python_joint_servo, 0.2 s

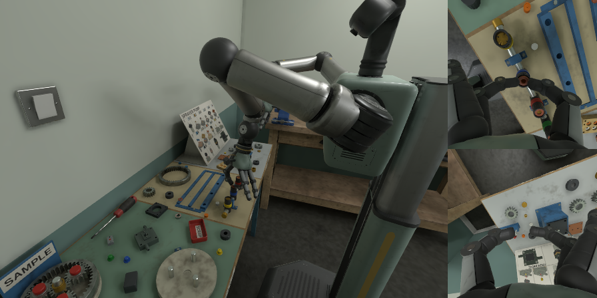R joints 130 59 -129 113 -80 16 53, 471 -363 175, 0 -1 -100, 8 100 -1, 22, tips 0 -21 129, 23 102 129, 0 19 130, -23 102 129. L joints 114 17 -126 127 -70 1 -7, 406 159 74, 9 25 -96, 94 -34 0, 12, tips 0 17 129, 23 -99 132, 0 -12 131, -23 -95 135. Torso joints 717. Base. Camera 120 790 553, 43 -80 -42, -88 -48 3
right.servo_j([2.273, 1.032, -2.254, 1.973, -1.390, 0.282, 0.925])
right.gripper.move(0.022)
right.move_thumb(0.000, -0.021, 0.129)
right.move_index(0.023, 0.102, 0.129)
right.move_middle(0.000, 0.019, 0.130)
right.move_ring(-0.023, 0.102, 0.129)
left.servo_j([1.998, 0.300, -2.192, 2.218, -1.215, 0.025, -0.121])
left.gripper.move(0.012)
left.move_thumb(0.000, 0.017, 0.129)
left.move_index(0.023, -0.099, 0.132)
left.move_middle(0.000, -0.012, 0.131)
left.move_ring(-0.023, -0.095, 0.135)
torso.move(0.717)
base.move(0.000, 0.000, 0.000)

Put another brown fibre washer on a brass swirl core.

left.servo_j([1.994, 0.298, -2.194, 2.216, -1.214, 0.021, -0.121])
left.gripper.move(0.000)
left.move_thumb(0.000, 0.016, 0.129)
left.move_index(0.023, -0.100, 0.132)
left.move_middle(0.000, -0.009, 0.129)
